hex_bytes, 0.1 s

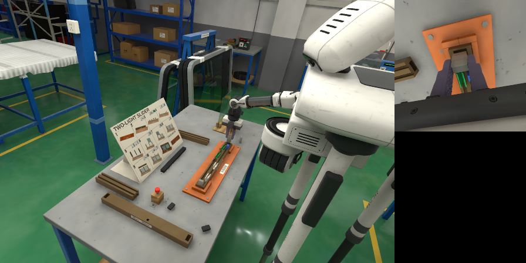R 258 712 1116, 0 100 0, 90 0 -44, 24. Base. Camera 804, 5 53 85, 100 -9 0

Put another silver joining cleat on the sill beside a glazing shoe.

800800800800800800FFF800800800
